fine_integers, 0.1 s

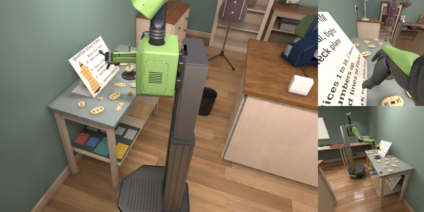R 387 -654 903, 37 -35 -86, -55 -83 9, 53, tips 15 0 125, 15 93 126, 6 43 74, -10 40 66. Base. Camera 35 889 1811, -1 -77 -64, -100 -4 6
38712,-65367,90299,27083,-7855,6878,5281,1482,44,12454,1532,9302,12575,613,4348,7406,-975,4000,6618,0,0,0

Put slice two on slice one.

39480,-63937,89058,28022,-5529,7116,5282,1522,-24,12446,1555,9335,12567,615,4369,7371,-979,4074,6573,-1,0,-1
